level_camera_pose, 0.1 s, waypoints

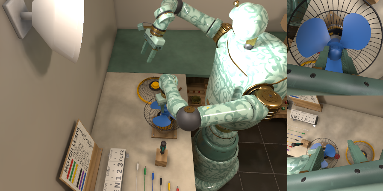R 0 688 864, -39 91 -17, -42 0 91, 60. L 105 973 757, 1 100 -1, -95 0 -32, 30. Base. Camera 1964, -1 75 66, 100 2 0
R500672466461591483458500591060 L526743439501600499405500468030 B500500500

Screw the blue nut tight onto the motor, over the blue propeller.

R500672466462591483459500591060 L526743440500600499416500554000 B500499500
